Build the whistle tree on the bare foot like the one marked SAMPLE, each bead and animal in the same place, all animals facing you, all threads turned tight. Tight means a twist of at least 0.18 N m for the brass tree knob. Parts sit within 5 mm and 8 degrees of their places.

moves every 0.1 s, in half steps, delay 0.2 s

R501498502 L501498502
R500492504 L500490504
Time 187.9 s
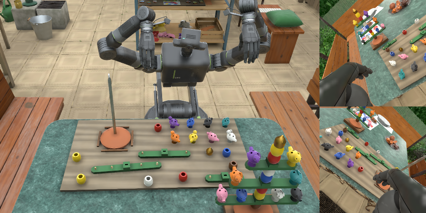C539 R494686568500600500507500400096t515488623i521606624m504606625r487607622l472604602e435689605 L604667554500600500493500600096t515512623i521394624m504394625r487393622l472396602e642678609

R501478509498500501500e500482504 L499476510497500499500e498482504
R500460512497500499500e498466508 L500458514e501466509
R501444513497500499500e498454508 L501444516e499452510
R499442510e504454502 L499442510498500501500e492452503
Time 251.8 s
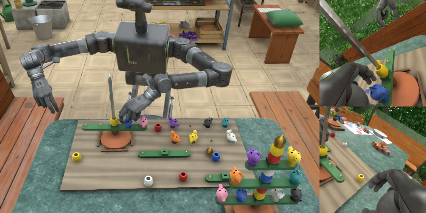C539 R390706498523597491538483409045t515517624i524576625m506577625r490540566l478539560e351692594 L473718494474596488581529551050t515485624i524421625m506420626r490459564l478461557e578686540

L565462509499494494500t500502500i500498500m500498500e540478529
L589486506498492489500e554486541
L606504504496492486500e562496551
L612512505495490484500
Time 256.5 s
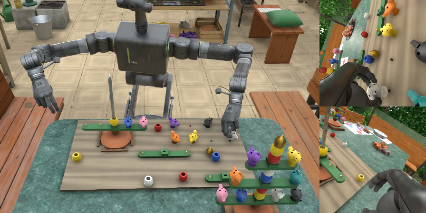C539 R391706498522597491538483409045t515517624i524576625m506577625r490540566l478539560e351692593 L591735493531592474565500576030t516473624i524429625m506428625r490460562l479460556e617689596

L429416511500514500500
L418422512500514500500t501480494i499510497r500499497l500499498
L414430514500512500500
L406442516500512500500
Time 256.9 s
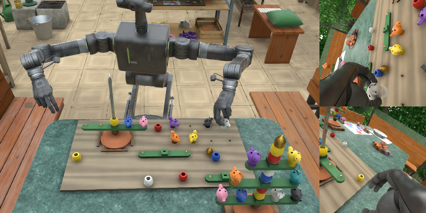C539 R391706498522597491538483409045t515517624i524576625m506577625r490540566l478539560e351692593 L578716495529591471571500570030t516474624i524430625m506429625r490460559l479460553e616688592

L400454518500512500500e484482449
L393468522500510500500r500499499l500499499
L392478523500508500500
L392488523501508502500
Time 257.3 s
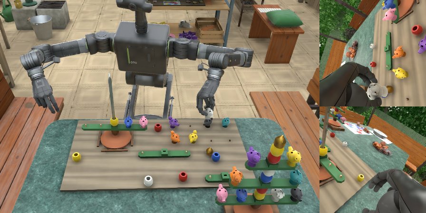C539 R391706498522597491538483409045t515517624i524576625m506577625r490540566l478539560e351692593 L560706497527591469576500564030t515474624i524430625m506429625r490459557l478459552e614686583

L392492523501506502500
L390496524499506503500
L390500524498506501500
L390504524500506500500e444478429
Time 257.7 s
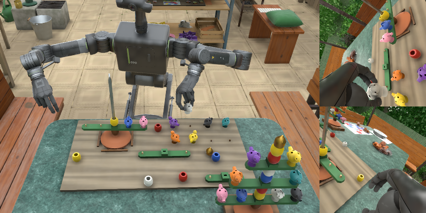C539 R391706498523597491538483409045t515517624i524576625m506577625r490540566l478539560e351692593 L538703501525591468580500560030t515474624i524430625m506429625r490458556l478458551e608683570

L391506526500506500500
L391506526500506500500
L391510526
L392510523498504501500
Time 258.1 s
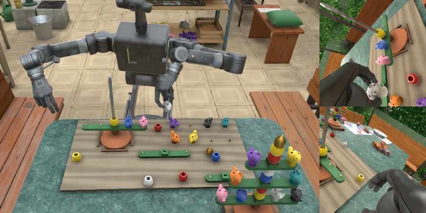C539 R391706498523597491538483409045t515517624i524576625m506577625r490540566l478539560e351692593 L512704506523591466582500557030t515474624i524430625m506429625r490458556l478458551e597679556

L392510520498506501500e409484441
L391510519e402484446
L392508516501506502500e398486453
L391510514501506502500
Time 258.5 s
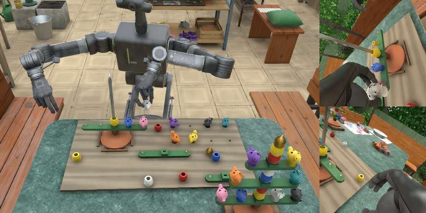C539 R390706498523597491538483409045t515517624i524576625m506577625r490540566l478539560e351692593 L489707510522591465584500554030t515474624i524430625m506429625r490458556l478458551e579676542

L391506507498506501500
L393506499498508501500
L395504488498508501500
L405498465499508503500e414498490
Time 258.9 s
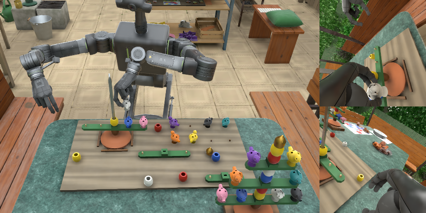C539 R390706498523597491538483409045t515517624i524576625m506577625r490540566l478539560e351692593 L465709512521591465586500551030t515474624i524430625m506429625r490458556l478458551e557674533

L416492442499510503500
L436490424498510501500
L454496423498508501500
L473514442498506501500
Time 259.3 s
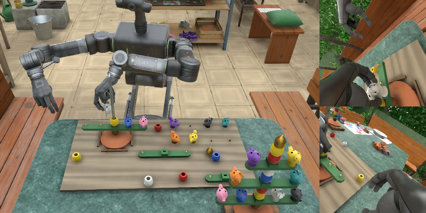C539 R390706498523597491538483409045t515517624i524576625m506577625r490540566l478539560e351692593 L446709503518591464589500545030t515474624i524430625m506429625r490458556l478458551e539674530

L489530467
L500524488
L503506498
hold
